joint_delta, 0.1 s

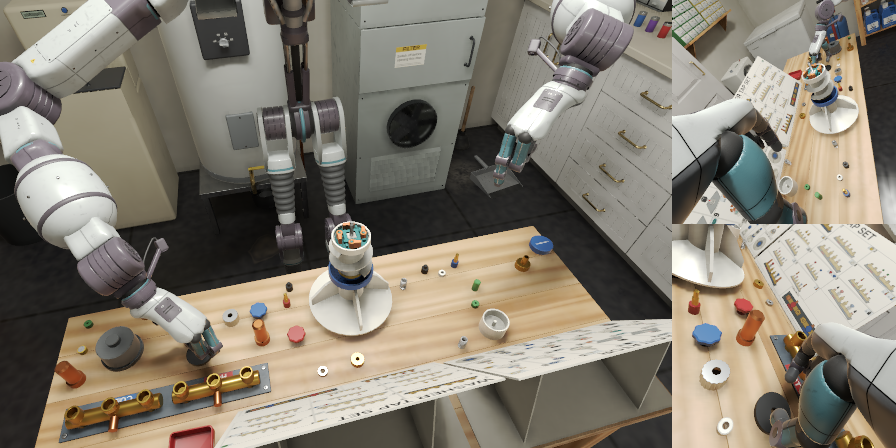R joints 44 63 -63 94 82 -35 -25, 608 -344 45, 0 1 -100, 71 71 1, 22, tips 23 28 143, 24 88 142, 9 54 91. L joints 57 81 -54 117 101 -55 -29, 527 353 332, 0 -1 -100, -53 85 -1, 56, tips 21 -6 153, 21 -110 155, 9 -54 92. Torso joints 565. Camera 1079 -138 835, -68 15 -72, 23 97 -2

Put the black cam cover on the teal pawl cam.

R496498499496496506498508t500496500i500503500m500500501 L498501500492509494485499t500500500i500500500m500500500
